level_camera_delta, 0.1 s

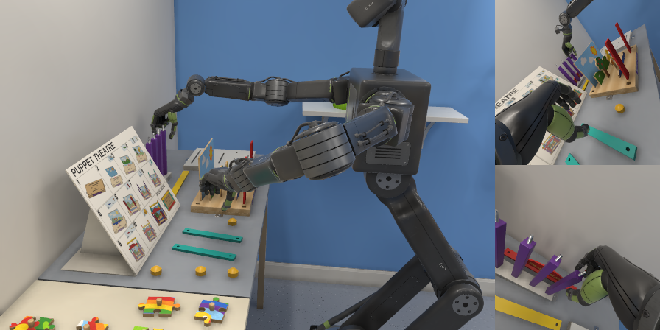R -301 437 1603, -9 100 1, -99 -9 11, 26, tips 15 19 125, 16 75 126, 6 43 75, -10 40 66, -21 39 60. L -64 491 1141, -21 90 37, 43 43 -79, 45, tips 15 -17 124, 21 -77 125, 4 -77 125, -12 -78 122, -27 -79 109. Base. Camera 1413, 1 32 95, 100 -2 0

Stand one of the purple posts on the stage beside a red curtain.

R499500498t500500500i500500500m500500500r500500499l500500500 L500500500500500500501t500500500i500500500m500500500r500500500l500500500 B500500500
